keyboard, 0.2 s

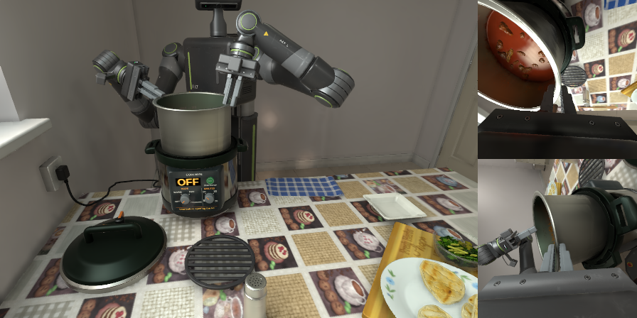R -246 167 830, 84 43 -33, -41 90 14, 8. L -26 167 753, -25 93 -27, 94 17 -30, 12. Camera 1281, 0 42 91, 100 0 0

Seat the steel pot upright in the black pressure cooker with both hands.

R> f1 x8 L> f1 x12
